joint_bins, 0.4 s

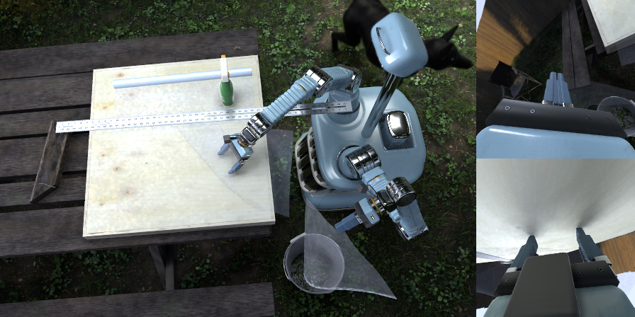R joints -54 52 -20 47 -11 56 -162, 619 208 819, 59 26 -76, -41 91 0, 80. L joints -68 -61 -8 103 -87 96 149, 261 544 981, 86 35 -38, -7 -65 -76, 1. Torso joints 237. Camera 550 877 2429, 1 -39 -92, -100 8 -5

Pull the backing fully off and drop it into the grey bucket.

128 128 128 128 128 128 128 216 130 125 125 134 129 128 130 10 128
